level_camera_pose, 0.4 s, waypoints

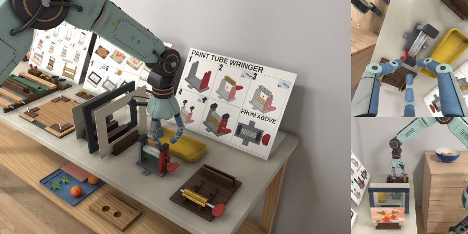R -32 566 804, 0 100 0, 59 0 81, 36, tips 0 -26 147, 23 13 147, -22 13 147. Base. Camera 697, 0 52 85, 100 0 0
R492641451500600500559500581036t500500500i500500500m500500500 B500500500

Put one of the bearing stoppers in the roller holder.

R491647450500600500560500580036i500500501m500500501
